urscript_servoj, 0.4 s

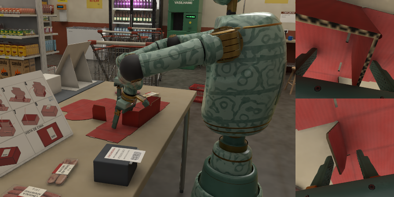R joints 89 11 -108 48 116 -78 65, 627 -132 46, 9 0 -100, 8 100 0, 48. L joints 83 32 -106 100 76 -75 96, 502 132 18, 29 -2 -96, 8 100 0, 110. Torso joints 325. Base. Camera -21 1215 502, 33 -90 -29, -94 -35 2
servoj([1.5530, 0.1849, -1.8879, 0.8297, 2.0167, -1.3571, 1.1296]) # right
rq_move(143) # right
servoj([1.4525, 0.5586, -1.8556, 1.7447, 1.3287, -1.3127, 1.6819]) # left
rq_move(0) # left
set_torso([0.325])
set_base([0.000, 0.000, 0.0000])

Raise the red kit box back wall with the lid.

servoj([1.5502, 0.1728, -1.8860, 0.8161, 2.0187, -1.3603, 1.1297]) # right
rq_move(255) # right
servoj([1.4504, 0.5587, -1.8558, 1.7429, 1.3242, -1.3093, 1.6804]) # left
